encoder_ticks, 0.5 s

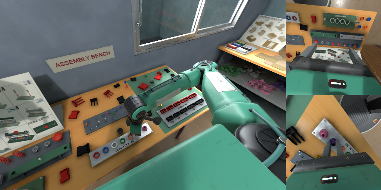R joints 76 38 -96 135 72 -88 37, 357 -109 29, -1 0 -100, -88 48 1, 18. L joints 101 82 -74 127 -71 111 -132, 386 402 286, -1 0 -100, 0 100 0, 110. Torso joints 560. Base. Camera 126 -32 570, 61 -28 -74, -42 -91 0
2915,2477,957,3582,2871,1052,2464,18,3197,2985,1210,3491,1236,3307,547,110,560,0,0,2048

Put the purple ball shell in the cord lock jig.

2913,2477,955,3579,2869,1053,2462,28,3197,2985,1210,3490,1236,3307,547,110,560,0,0,2048
